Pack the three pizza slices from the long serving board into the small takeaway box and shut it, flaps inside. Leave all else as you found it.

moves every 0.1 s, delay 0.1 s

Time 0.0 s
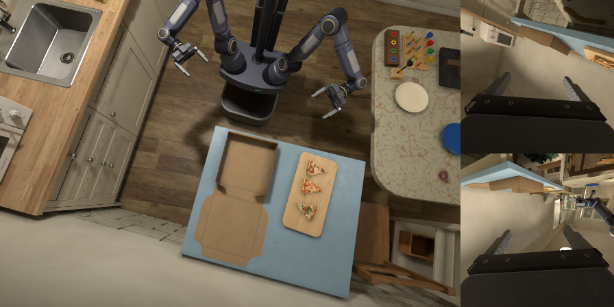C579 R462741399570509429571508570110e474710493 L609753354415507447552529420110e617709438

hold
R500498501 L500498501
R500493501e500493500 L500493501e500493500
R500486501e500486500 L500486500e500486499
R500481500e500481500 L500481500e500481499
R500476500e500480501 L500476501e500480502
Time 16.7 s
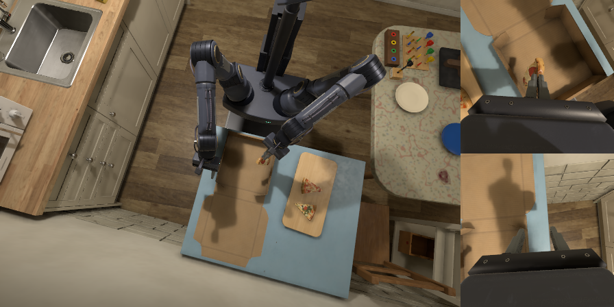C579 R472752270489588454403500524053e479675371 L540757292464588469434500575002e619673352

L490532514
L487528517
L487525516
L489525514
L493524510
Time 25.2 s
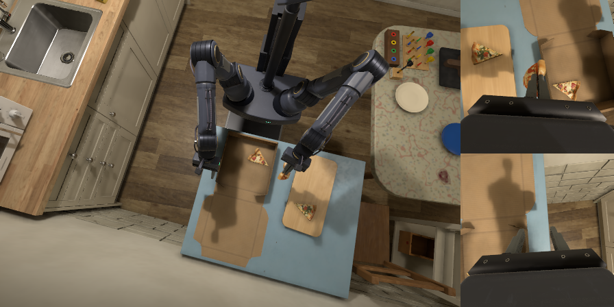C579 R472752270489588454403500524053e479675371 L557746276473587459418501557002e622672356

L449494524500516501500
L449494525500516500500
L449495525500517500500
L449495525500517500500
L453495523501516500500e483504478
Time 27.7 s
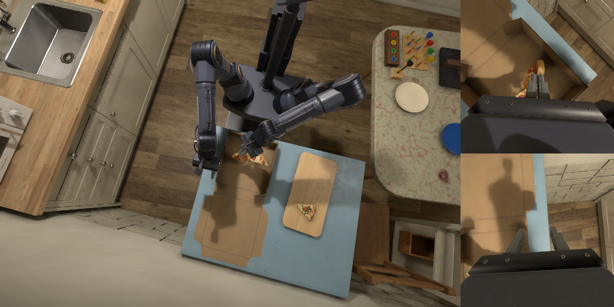C579 R472752270489588454403500524053e479675371 L512763298456587477454500589002e602676337

L492525518
L493524516
L495524512
L497523509
L498518506
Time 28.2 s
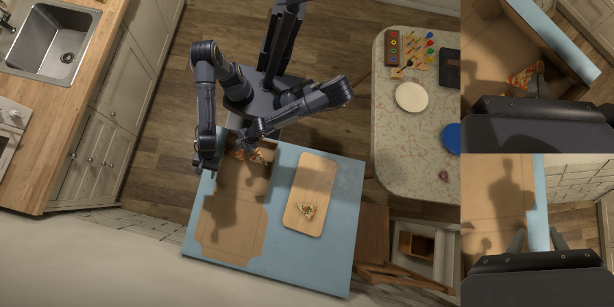C579 R472752270489588454403500524053e479675371 L508778307456587477454500589002e591676336

L499511505500500500522
L500505503
hold
hold
L501499500
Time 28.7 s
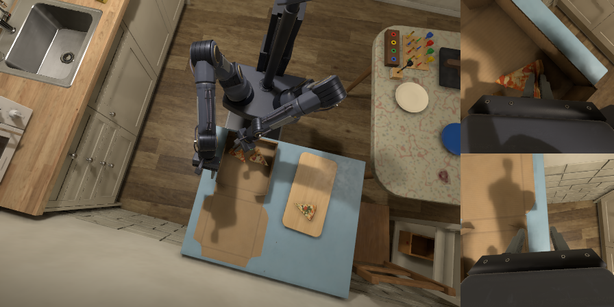C579 R472752270489588454403500524053e479675371 L508782308456587477454500589024e588676337

hold
hold
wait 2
L500492501
L501483500500500500503
L503471499
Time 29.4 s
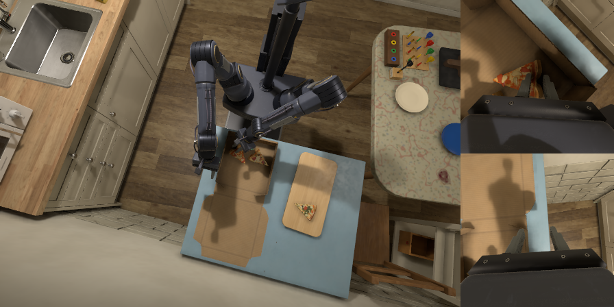C579 R472752270489588454403500524053e479675371 L508779308456587477454500589024e591676337

L506463497500499500504
L513465490500497500500
L522474482500496500500
L531485473499494500500
L538493468499493500500
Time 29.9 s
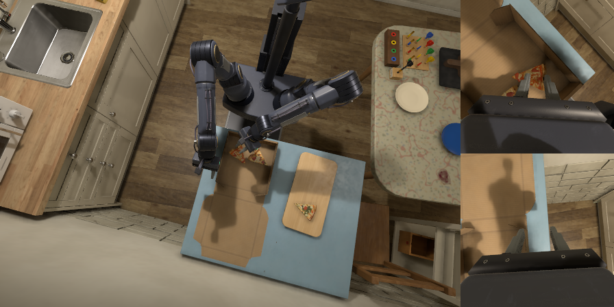C579 R472752270489588454403500524053e479675371 L515764301457587475450500586028e605674341

L542497466500492501500
L542498465500492501503
L542498464499492500500
L541498465499492500500
L543498465499492500500
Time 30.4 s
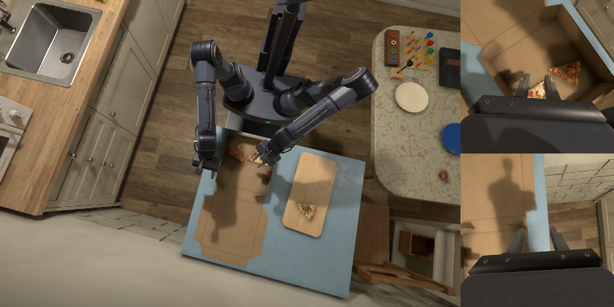C579 R472752270489588454403500524053e479675371 L537762282461586468437500578031e616675343

L543499465499492500500
L543498464499492500500
L542498465500492500500
L542498465500492500500
L542498465499492500503
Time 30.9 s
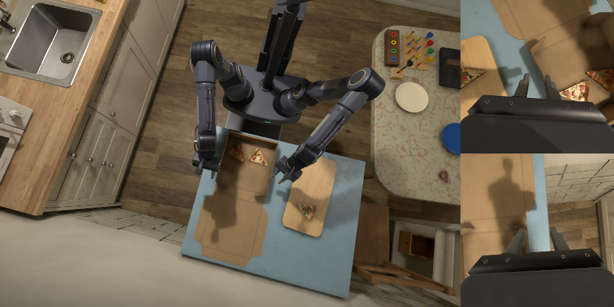C579 R472752270489588454403500524053e479675372 L561762262466586463427500568031e621677342

L542498465499492500500
L541498466499492501500
L542498465499492501500
L542498465499492500504
L542498465499492500500
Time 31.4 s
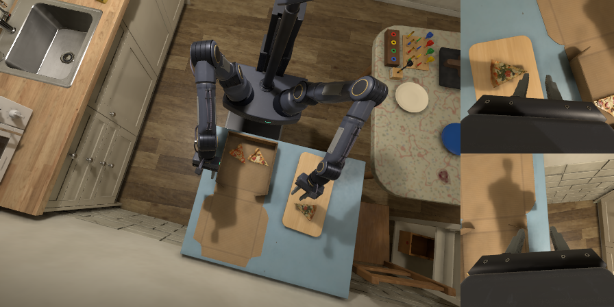C579 R473752270489588454403500524053e479675372 L584761243470585457417500556035e625681336

L540500467499492500500e509514482
L535508472499493500500
L526516479500495500500
L517519486500496500500
L509517493499498500500
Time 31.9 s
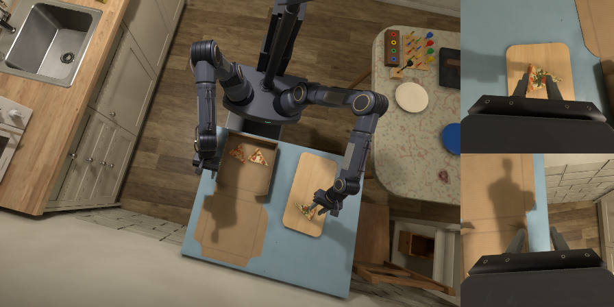C579 R473752270489588454403500524053e479675372 L602766227476585454411500546035e629688326

L503509498
L500502501
hold
L500499501
hold
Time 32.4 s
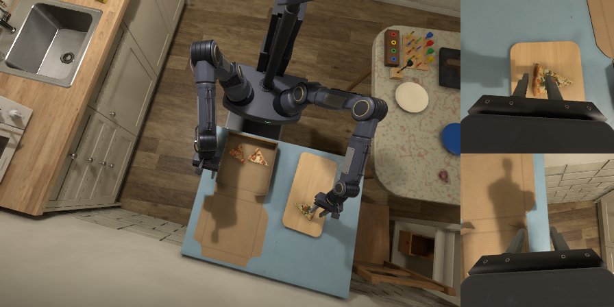C579 R473752270489588454403500524053e479675372 L603770226476585453411500545035e629689325

L500501501
L499504501
L499508501
L499512500
L499515500
L499515500500500500497
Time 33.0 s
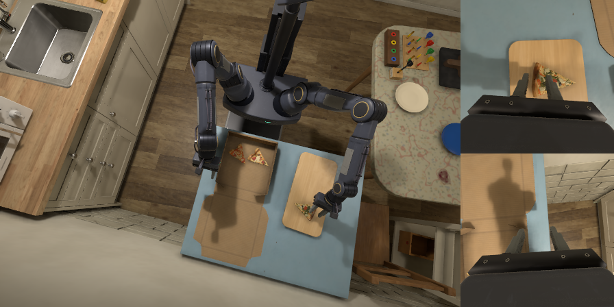C579 R473752270489588454403500524053e479675372 L603774226476585453411500545035e630691323

L500511500500501500496
L500508501
L499504501500500500497
hold
hold
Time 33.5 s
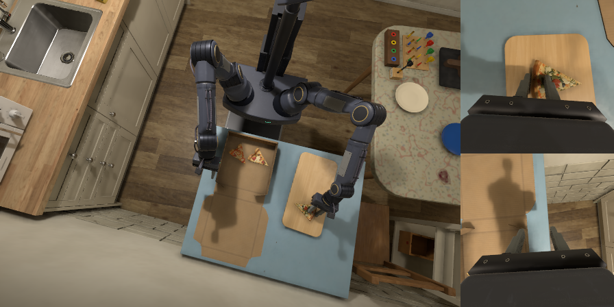C579 R473752270489588454403500524053e479675372 L603779225475585453411500546028e630693322

L500501501500500499497
hold
L500501501500500500497
hold
L501501501500500499497
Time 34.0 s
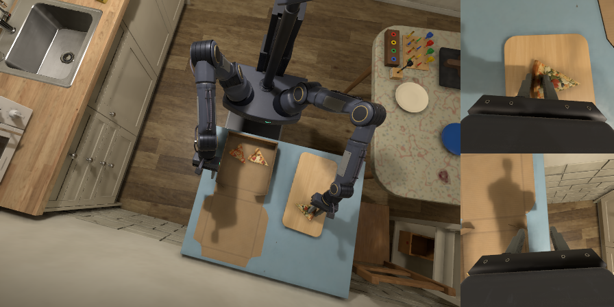C579 R473752270489588454403500524053e479675371 L603779225475585453411500546023e630693322

L501501501500500499500
L501501501500500500497
hold
L501501501500500499497
hold
